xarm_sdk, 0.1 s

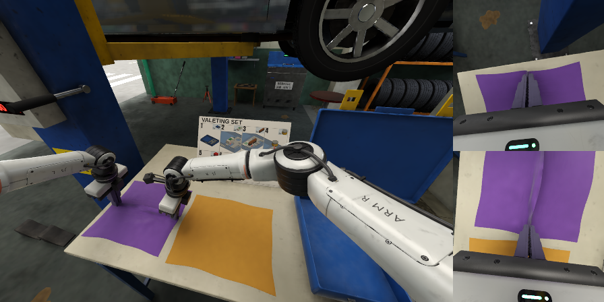R 499 143 19, 9 24 -97, 94 -34 0, 3. L 590 388 19, 9 24 -97, 94 -34 0, 3. Base. Camera 157 -11 558, 80 -11 -59, -13 -99 0
right.set_servo_cartesian([499.2, 142.6, 19.3, 179.7, -15.1, 70.3])
right.set_gripper_position(19)
left.set_servo_cartesian([589.8, 388.5, 19.3, 179.9, -15.1, 69.9])
left.set_gripper_position(18)
base.move(0.0, 0.0, 0.0)

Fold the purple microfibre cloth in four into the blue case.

right.set_servo_cartesian([503.1, 141.1, 36.3, 179.7, -15.0, 70.3])
right.set_gripper_position(33)
left.set_servo_cartesian([593.7, 386.9, 36.3, 179.9, -15.1, 69.9])
left.set_gripper_position(24)
base.move(0.0, -0.1, 0.0)
